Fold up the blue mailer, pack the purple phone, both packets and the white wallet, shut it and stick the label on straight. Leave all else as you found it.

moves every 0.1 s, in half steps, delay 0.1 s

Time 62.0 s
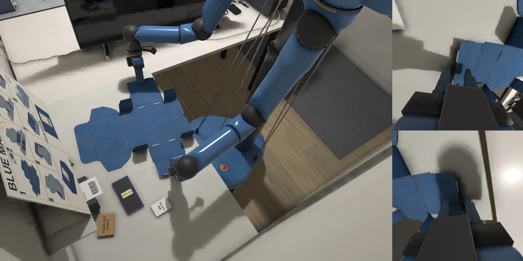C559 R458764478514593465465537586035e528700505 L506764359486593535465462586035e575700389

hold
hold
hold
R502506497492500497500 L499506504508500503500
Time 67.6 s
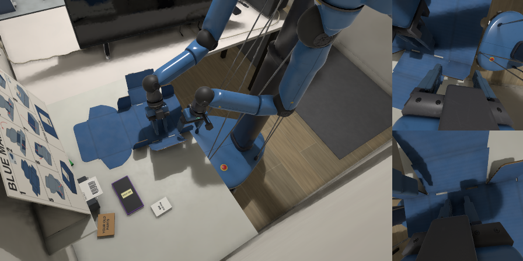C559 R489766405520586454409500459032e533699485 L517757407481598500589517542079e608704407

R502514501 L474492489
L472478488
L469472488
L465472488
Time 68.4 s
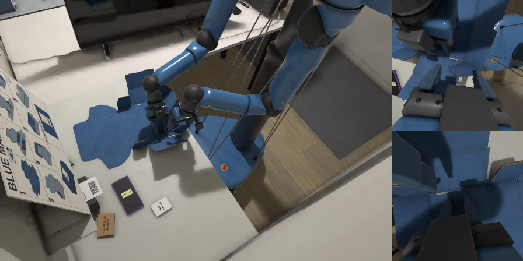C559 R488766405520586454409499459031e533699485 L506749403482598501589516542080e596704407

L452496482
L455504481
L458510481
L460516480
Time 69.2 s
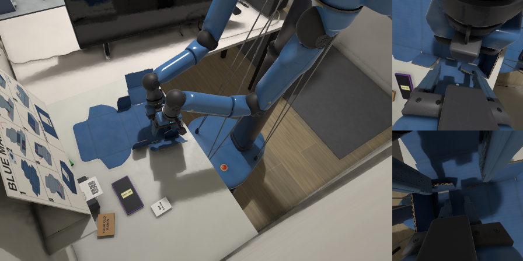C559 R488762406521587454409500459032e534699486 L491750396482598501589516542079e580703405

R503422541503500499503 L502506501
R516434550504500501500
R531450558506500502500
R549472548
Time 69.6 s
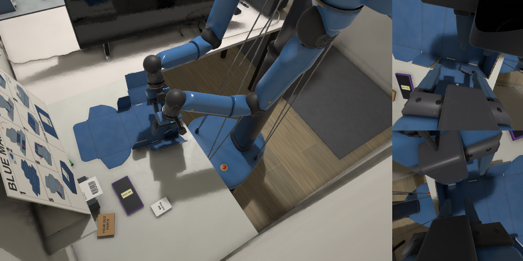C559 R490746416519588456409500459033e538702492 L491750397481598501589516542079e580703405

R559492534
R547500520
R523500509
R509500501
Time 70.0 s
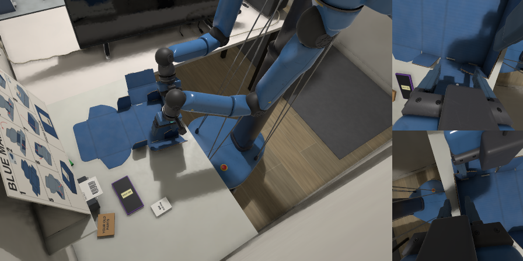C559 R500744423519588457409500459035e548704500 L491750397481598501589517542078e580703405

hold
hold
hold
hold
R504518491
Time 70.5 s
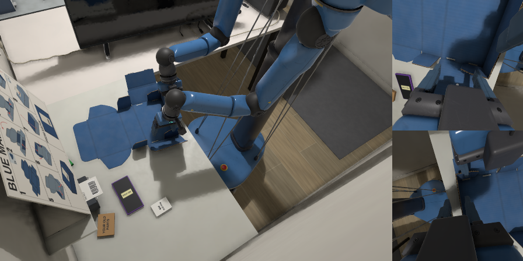C559 R501744423519588457409500459035e548704501 L491750397481598501589516542078e580703405

R506538480
R508544478
R508542478
R508542478
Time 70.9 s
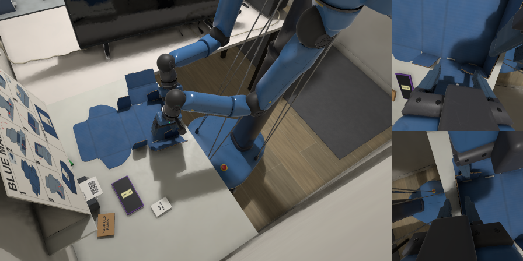C559 R502751420520588457409500459035e548704500 L491750397481598501589517542079e580703405

R506540480
R504524488
hold
hold
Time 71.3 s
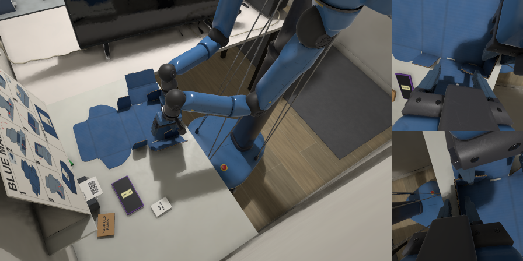C559 R504759415520588457409500459035e547704498 L491750397481598501589516542078e580703405

R500500500500502500465
hold
hold
hold
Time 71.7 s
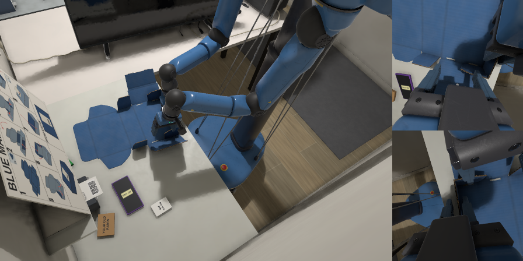C559 R504759415519588457409500460018e548704498 L491750397481598501589517542078e580703405

hold
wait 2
R500504500
R500508500 L499502497
L495478497499498502500
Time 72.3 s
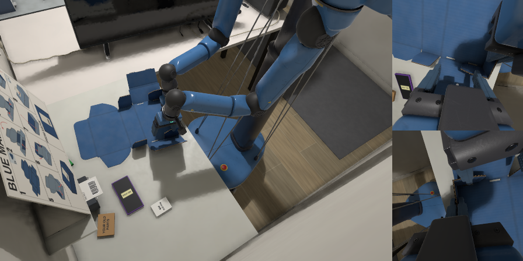C559 R504759415519588457408500460007e547704498 L491750397482598501589516542079e580703405

L483456493501494498494
L460464484505488493500
L438488474507480490488
L424502469509474487500
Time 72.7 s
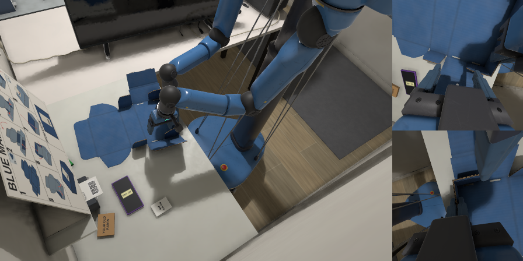C559 R504759415519588457408500460007e548704499 L485743394485599502586513549079e574702404

L421506467509472487482
L425508468507474486500
R497508501500498500500 L433508473508478488500
L455504484505486493500
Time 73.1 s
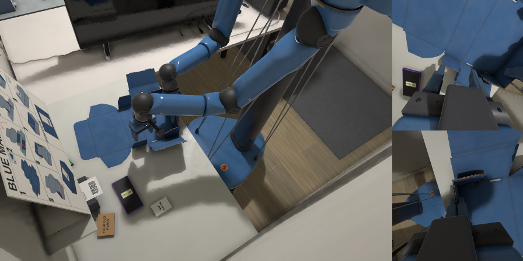C559 R504759415519588457408500460007e548704499 L468745388495600506576500565060e552693399

R500508500 L478502490502492497500
R500508500
hold
hold
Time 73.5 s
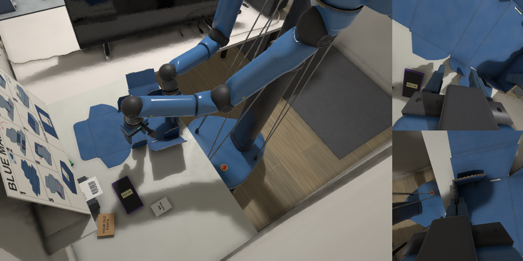C559 R504759415519588457409500460007e548704498 L464745386497600508572497570060e544687397

hold
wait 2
L496502499
hold
hold
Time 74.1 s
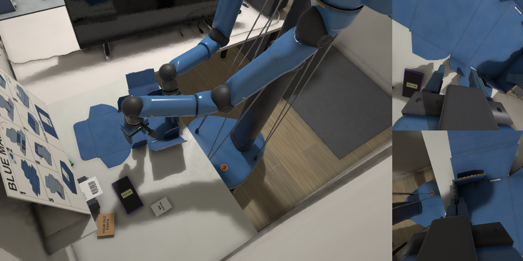C559 R504759416519588457409500460007e548704498 L464745386496600508572497569060e544687397

hold
L497532501500502500500
L497562501
L501562503500502500500
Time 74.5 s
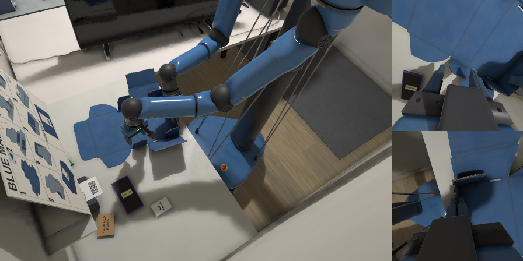C559 R504759416519588457409500460007e548704498 L463750386497600508573497569060e544687397

L505546503500502500500
L516522509
L525500513
L530484516
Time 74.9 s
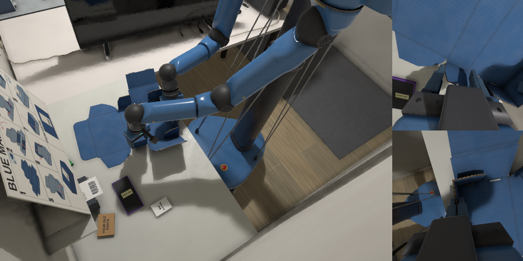C559 R504759416519588457409500459007e548704499 L465757387496600508573498568061e545687397

L538480519
L538480519
L540482520501502496500
L544488521501510496500
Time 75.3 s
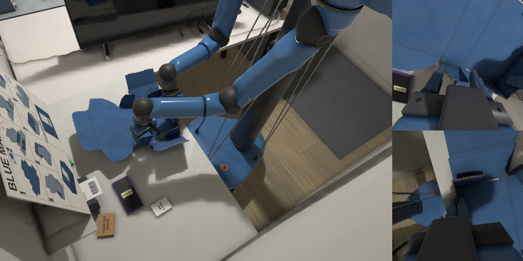C559 R504759416520588457409500459007e547704498 L471753390495600507573499568062e552693399

L546494517502520497500
L547502516502528497500
L549508514501534498500
L549514514499534497500
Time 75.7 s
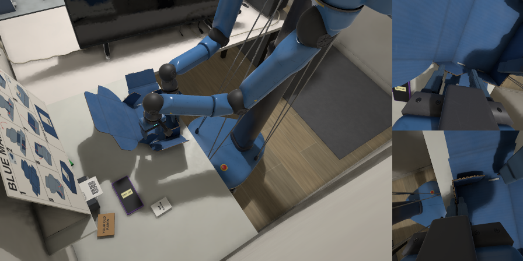C559 R504759416519588457409500459007e547704498 L480749394494600507584501555061e561697402

L546518515501530496500
L539522514503518495500
R497508498500502500523 L531524514
L518520510
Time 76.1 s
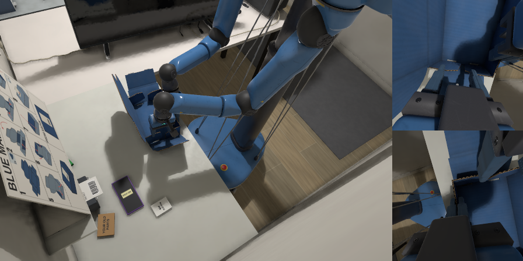C559 R504759416519588457409500459007e547704498 L489751396495600507592502540060e570700403

L507514505
L500512500501502496500
hold
hold
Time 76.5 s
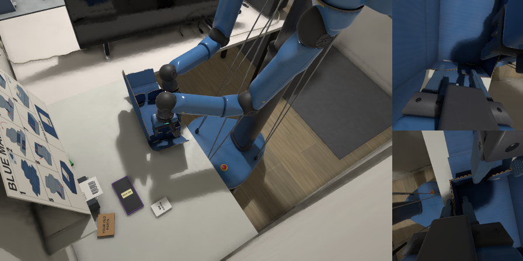C559 R504760416519588457409500459030e548704498 L490751397496600507592501539060e572701404

R496494502
R490462518
R482432534501504498500
R476430542503512495500
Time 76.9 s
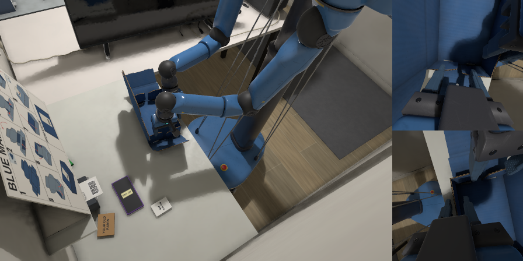C559 R503754418519588457408500460030e548704499 L490751397496600508592501539060e571701404

R472440548504522491506
R467460552509536484500
R461476556511550476511
R459484559514556473500
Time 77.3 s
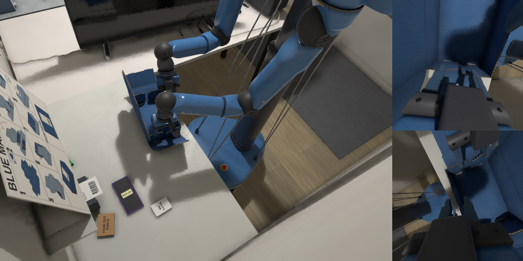C559 R497742430517589457402510481030e549704502 L490751397496600508592501539060e571701404

R458488561514558473516
R458488558514558473500
R458488558514558473505
R458488558514558473500
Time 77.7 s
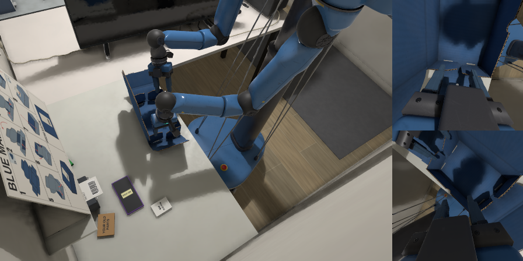C559 R488739443517589458408529526051e548704503 L490751397496600508592501539060e571701404

R459488559514558476505
R456488560511558481500
R452490559508556488503
R448492561507550493500
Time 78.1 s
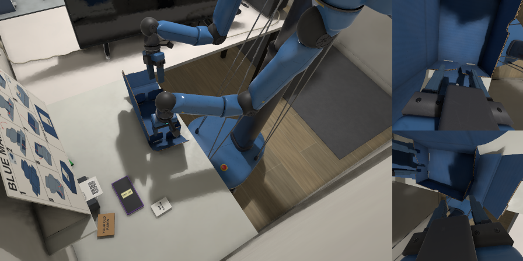C559 R479736457513590458435539565059e545704503 L490751397496600508592501539060e571701404

R443496565508542496500
R435504570511530498500
R428510572512520501500
R427514571512510501500
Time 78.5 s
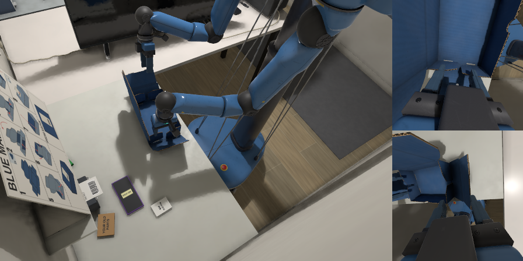C559 R466736472504592462457536583059e541703505 L490751397496600508592501539060e571701404

R431516564510502500500
R452512545507500500500
R476506520504500501500
R492502504
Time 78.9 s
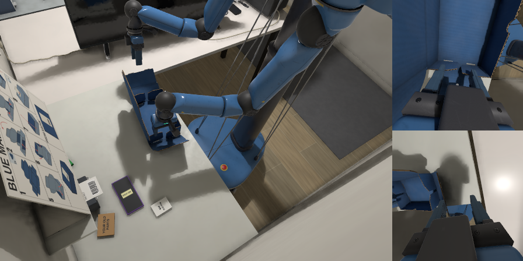C559 R454738484503594467460531586059e530701506 L490751397496600507592501539060e571701404

hold
hold
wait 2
R497502498
R495502497
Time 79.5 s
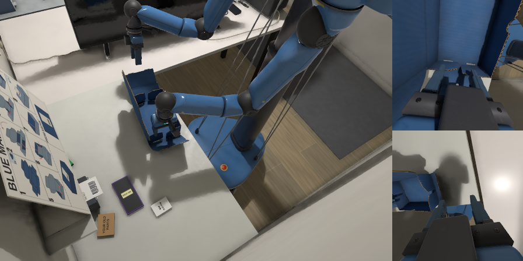C559 R454738484502595468460531586059e530701506 L490751397496600508592501539060e571701404

R495502497
hold
hold
R493530503500496486500
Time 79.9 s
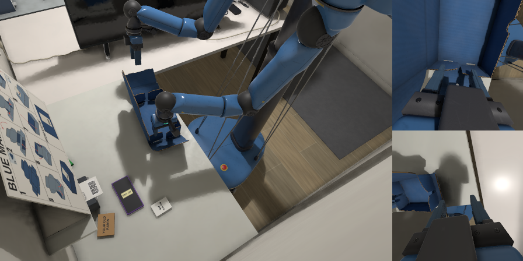C559 R453738484502595468460531586059e530701506 L490751397496600508592501539060e571701404

R491558503498494474500
R496570492487494477500
R506568477479498485500
R516542460478500490500
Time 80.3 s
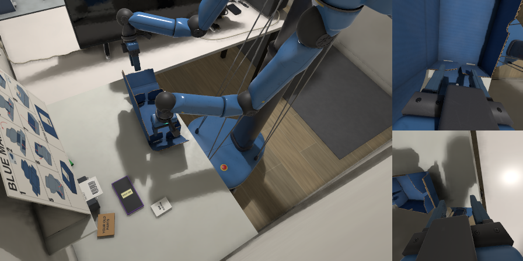C559 R453751483518591462462542582059e523698506 L490751397496600508592501539060e571701404

R524510444480500491500
R527484436483500493500
R527472436489500495500
R529474433495500497500
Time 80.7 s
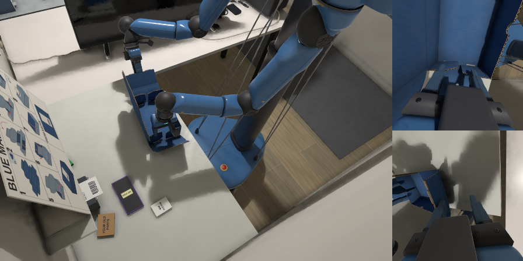C559 R458751472523583449465556575059e523698506 L490751397496600507592501539060e571701404

R533484431
R535496427
R534506426
R533522431
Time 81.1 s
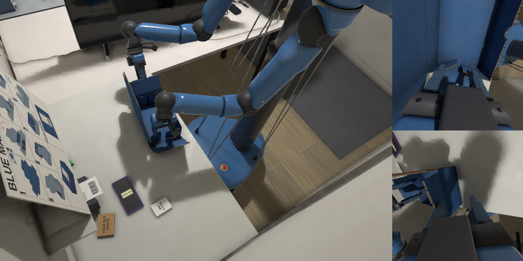C559 R465746457524582448466558574059e528700503 L490751397496600507592501539061e571701404

R529532437503500502500
R519526455513500506500
R513522470524500511500
R506520480533500515500
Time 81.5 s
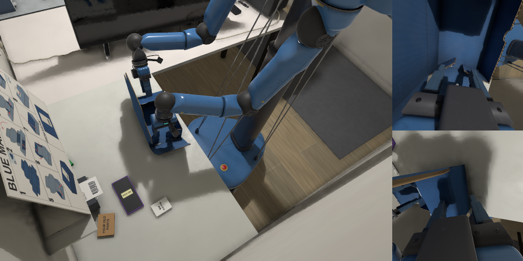C559 R470752446522586453464551578059e532701499 L490752397496600507592501539060e571701404

R502520489541500518500
R502520494542500519500
R499518497539500522500
R494516498522502528500
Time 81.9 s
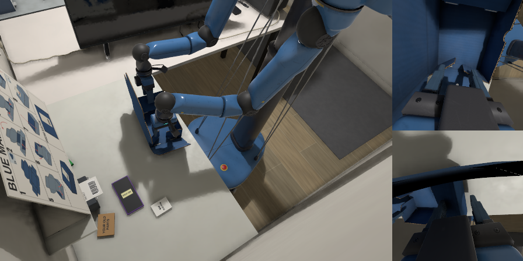C559 R471756444509598480459522589059e535701496 L490752397496600508592501539060e571701404

R491514499503504534496
R492514502494504537500
R490512500494502537493
R490510500494502537500
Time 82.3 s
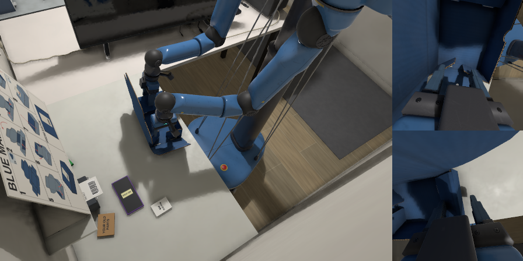C559 R470758443484597483458509590059e543703498 L490752397496600508592501539060e571701404

R490510500493502539500
R490510500491502538500
R489508502493502534489
R491504506499502523500
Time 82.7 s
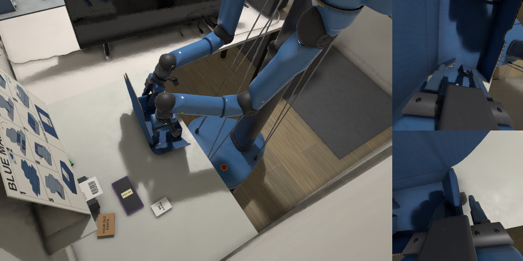C559 R469760443458588478457502590046e554704505 L490752397496600508592501539060e571701404

R492502509505502511490
R493504510507500505500
R492506512508500503494 L503510499
R491506516508500503500
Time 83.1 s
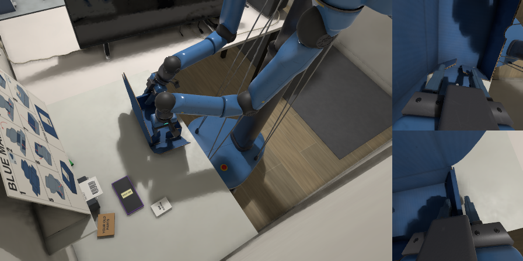C559 R467760444450584480458497591028e557704508 L490751397496600508592501538059e571701404

R492504519511500502490
R491504520512502504500
R491506520514502505500
R491506516
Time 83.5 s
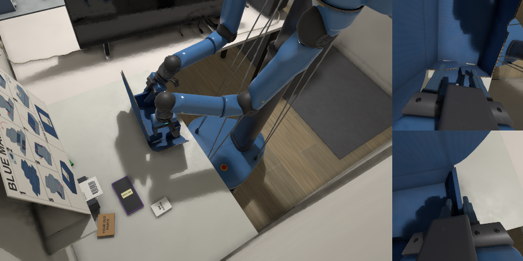C559 R466760447449584482458493590027e557704508 L490751397496600508592501539060e571701404

hold
R495508511512502501504
hold
hold
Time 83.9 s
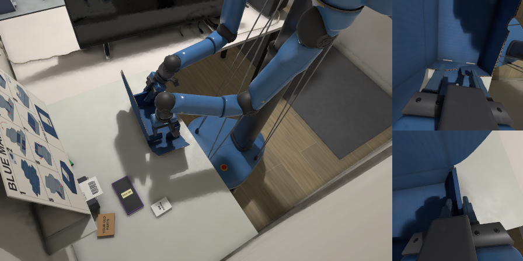C559 R466760447448584482457493590026e557704508 L490751397496600508592501539060e571701404

R496506509
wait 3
R494506508509502501490
hold
R494514508
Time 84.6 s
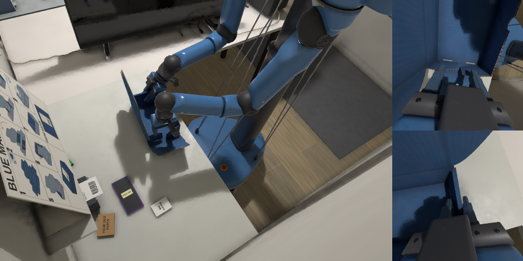C559 R466760447448584483458492590026e557704508 L490751397496600508592501539060e571701404

R494526508
R497540508509502501490
R497552508512502501490
R497558508510504500497 L503494499502496497500
